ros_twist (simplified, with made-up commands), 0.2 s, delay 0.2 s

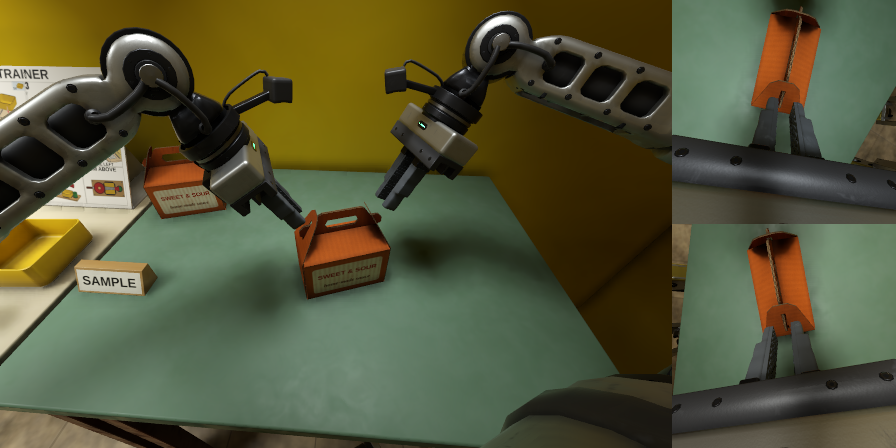R 383 -240 959, 7 49 -87, 99 -14 0, 17. L 403 -97 959, -7 -50 -87, -99 13 0, 15. Base. Head -24 42. Camera 117 -34 1197, 68 -30 -67, -41 -91 0

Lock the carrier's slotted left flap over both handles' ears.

right_twist: {linear: {x: -0.053, y: -0.096, z: 0.128}, angular: {x: 0.01, y: 0.03, z: -0.01}}
right_gripper: {position: 0.063}
left_twist: {linear: {x: -0.021, y: 0.108, z: 0.132}, angular: {x: 0.00, y: 0.00, z: 0.00}}
left_gripper: {position: 0.064}
cmd_vel: {linear: {x: 0.000, y: 0.000}, angular: {z: 0.00}}
head: {pan: 0.00, tilt: 0.00}
